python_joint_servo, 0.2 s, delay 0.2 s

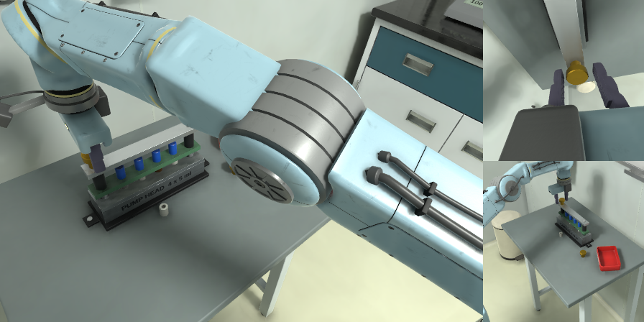R joints -24 70 -24 31 -7 97 77, 743 233 149, 2 0 -100, -100 7 -2, 41. Torso joints 530. Camera 297 335 527, 50 -52 -69, -65 -75 8
arm.servo_j([-0.427, 1.215, -0.422, 0.537, -0.119, 1.696, 1.343])
arm.gripper.move(0.041)
torso.move(0.530)

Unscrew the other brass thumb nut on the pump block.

arm.servo_j([-0.471, 1.187, -0.563, 0.647, 0.019, 1.673, 2.114])
